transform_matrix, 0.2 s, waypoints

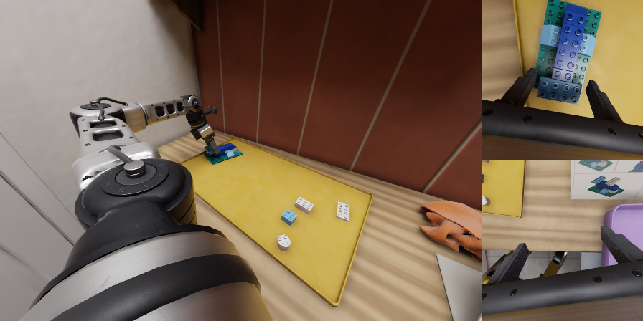R 327 -91 247, 27 22 -94, 64 -77 0, 110. L 268 703 63, 35 3 -94, 9 -100 0, 76. Base. Head 62 34. Camera 81 79 418, 39 74 -56, 88 -47 0
right matrix: 0.717 0.643 0.269 0.327 0.603 -0.766 0.222 -0.091 0.349 0.003 -0.937 0.247; gripper: 0.110
left matrix: 0.934 0.087 0.347 0.268 0.082 -0.996 0.031 0.703 0.348 0.000 -0.937 0.063; gripper: 0.076
base: 0.000 0.000 0.000
head: 1.085 0.589

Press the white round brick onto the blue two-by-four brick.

right matrix: 0.717 0.643 0.269 0.328 0.603 -0.766 0.222 -0.091 0.349 0.003 -0.937 0.247
left matrix: 0.935 0.078 0.345 0.268 0.074 -0.997 0.022 0.691 0.346 0.005 -0.938 0.079
